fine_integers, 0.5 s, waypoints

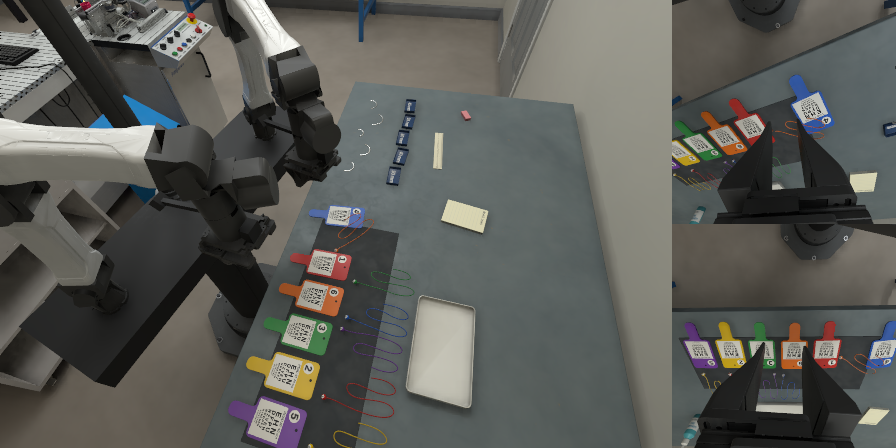R 309 -130 984, 9 -1 -100, -8 100 -1, 42. L 317 111 950, 10 -8 -99, 11 99 -7, 28. Camera 660 -314 1517, -30 49 -81, 89 45 -6
30861,-12973,98399,-1195,30515,-146,4200,31703,11134,95036,1556,30328,-1156,2810

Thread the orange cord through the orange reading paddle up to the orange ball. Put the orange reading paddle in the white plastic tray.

33417,-11574,92047,-2192,27627,42,4200,35534,9087,91519,9327,27139,-2953,2811
